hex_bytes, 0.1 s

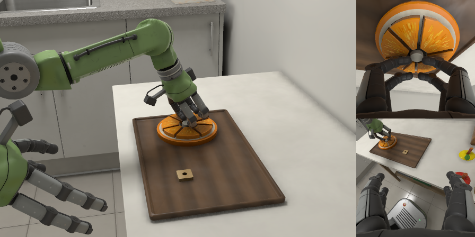R -169 344 481, 55 63 55, 62 13 -78, 126, tips 18 -74 147, 18 74 147, -18 74 147, -18 -74 147. L 31 479 945, 36 92 18, -44 0 90, 18, tips 19 19 131, 18 -16 132, -18 -13 130, -18 13 130. Camera 518, -1 45 89, 100 2 0

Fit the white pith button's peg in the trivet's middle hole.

800800800800800800000800800800800800800800800800800800800800800800800800800F89800800800800800800800800800800800800
